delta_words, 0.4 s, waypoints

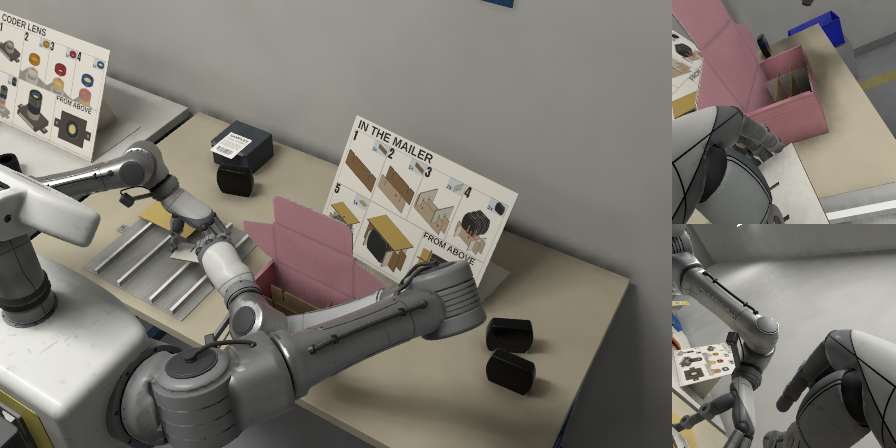R -246 1029 1011, -19 57 80, -46 -77 44, 11, tips 15 31 134, 17 69 135, 7 47 80, -11 43 71. L -314 1169 1154, 0 98 -17, -96 5 28, 101, tips 9 10 133, 25 -108 136, 6 -107 135, -11 -108 131. Base. Camera 1257, -1 68 73, 100 1 0

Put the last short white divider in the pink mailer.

R right 0 open 1t500500500i499501500m500500500r500501499 L right 22 up 43 near 39 tipnear 15 ccw 24 tipleft 1 close 15t500489503i500505501m500504500r500502500
